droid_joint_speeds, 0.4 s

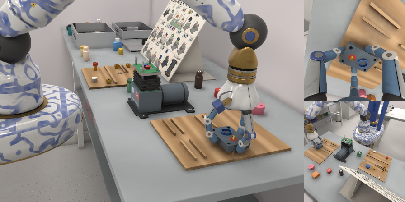R joints 31 46 4 78 -3 56 -119, 548 -262 29, 0 0 -100, -5 100 0, 60, tips 0 -36 146, 34 18 146, -34 19 146. Torso joints 541. Base. Camera 167 -825 406, 28 87 -40, 96 -29 3

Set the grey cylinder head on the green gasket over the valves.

[-0.06, -0.29, 0.02, 0.14, 0.01, 0.15, 0.08, 0.68, 0.000, 0.000, 0.000, -0.003, 0.001, 0.000, 0.002, 0.002, 0.000, 0.000, 0.000, 0.000, 0.000]
